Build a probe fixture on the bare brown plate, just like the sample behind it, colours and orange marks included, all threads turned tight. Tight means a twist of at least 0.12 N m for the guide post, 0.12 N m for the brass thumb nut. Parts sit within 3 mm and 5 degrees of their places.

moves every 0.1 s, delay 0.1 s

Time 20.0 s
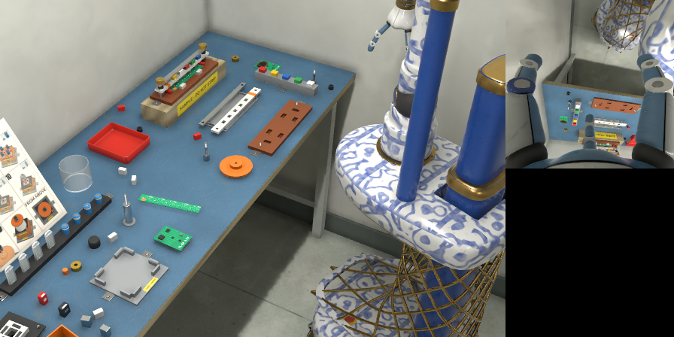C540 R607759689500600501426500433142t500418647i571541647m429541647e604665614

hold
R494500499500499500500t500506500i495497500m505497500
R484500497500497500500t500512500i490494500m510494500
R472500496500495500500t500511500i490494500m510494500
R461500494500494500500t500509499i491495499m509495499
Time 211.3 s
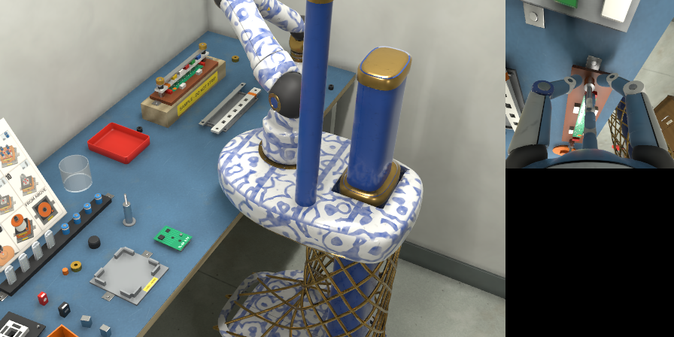C540 R535810705500600500571500429027t500478647i519510647m482511646e485700663

Rt500502500i498499500m501499500
Rt500505500i496498500m503498500
Rt500503501m502498501
Rt500504500i497498500m503498500
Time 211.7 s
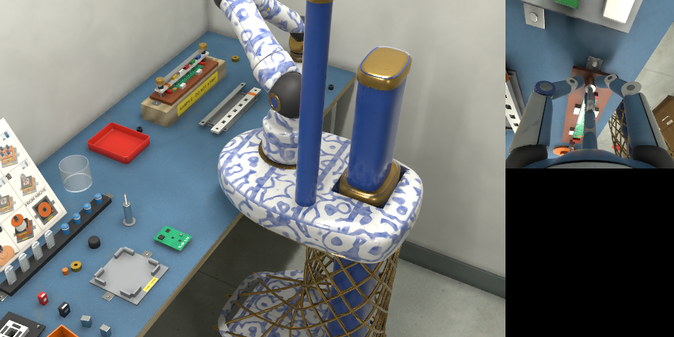C540 R535811705500600500571500429019t500483646i515509646m484509646e485700663

Rt500505500i496498500m499500500
Rt500505500i498499500
Rt500502499i497498498m504498498
Rt500511493i484491490m518490490
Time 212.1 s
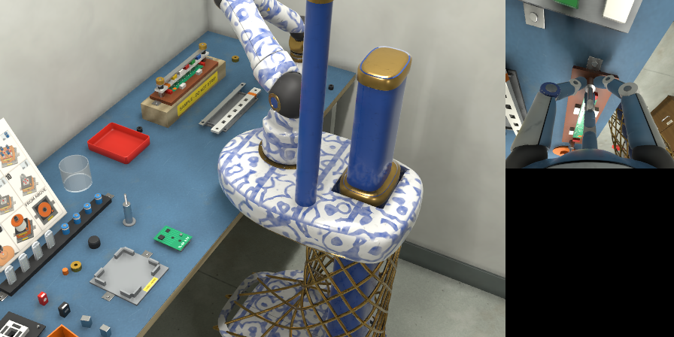C540 R535811705500600500571500429015t500487647i513508647m484509646e485700663

Rt500518488i477486483m525486484
Rt500517490m523487486
R500499500500502500500i478488485
R501499500500505500500
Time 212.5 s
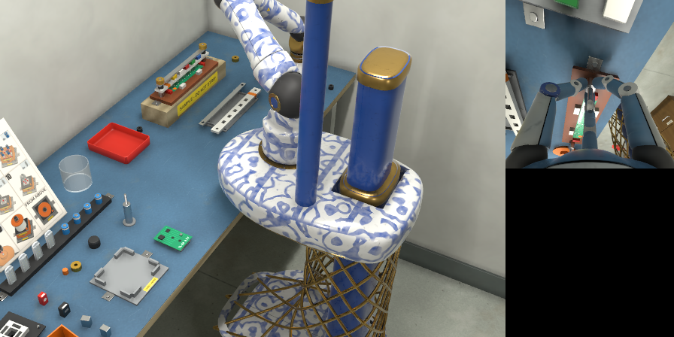C540 R535811705500600500570500429012t500488645i512506646m487508646e485700663

R501499500500510500500
R500499500500516500500
R500499500500521500500t500518489i475487482m524485483
R501499500500523500500t500516491i477490485m521486486
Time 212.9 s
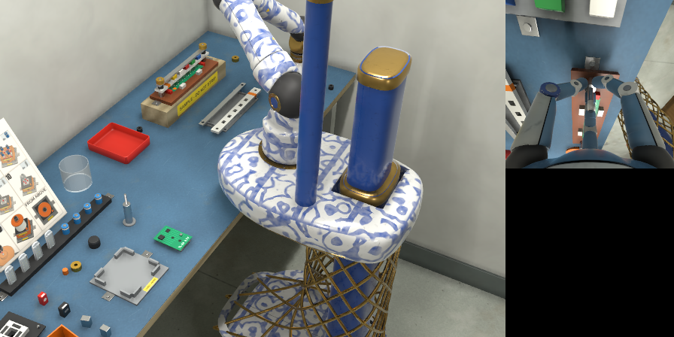C540 R535811705500600500553500415011t500488645i513504645m488509646e484702663

R501499500500523500500m520485486
R501499500500523499500t500517490i474492484m520483485
R501499500500518499500t500520488i470491480m522480482e493506499
R501499500500512500500t500522486i467490477m523478479
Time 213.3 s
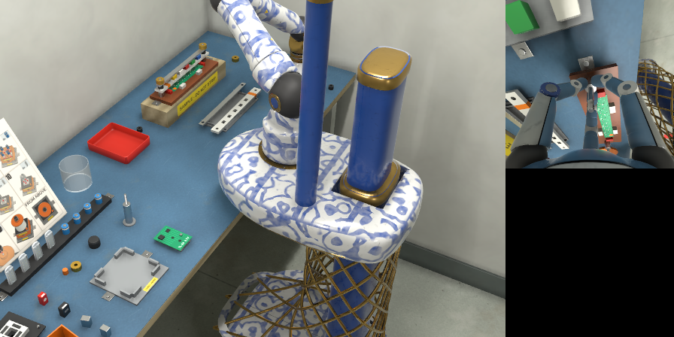C540 R535811705500600500525500403011t500488645i513502645m490511645e482704663

R500499500500509500500t501523485m524476478
R500499500500508500500t501523485i467492477m524475478
R500499500500508500500t501523485m523474477
R500499500500509500500
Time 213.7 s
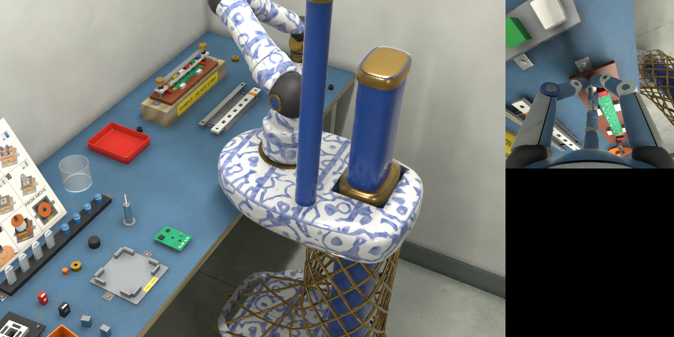C540 R535811705500600500513500401011t500489645i513501645m491512645e482704663

R500499500500509500500t501522486i466494477m522472477
R500499500500508500500
R500499500500508500500t501522486i465496477m521470477
R500499499500509500500
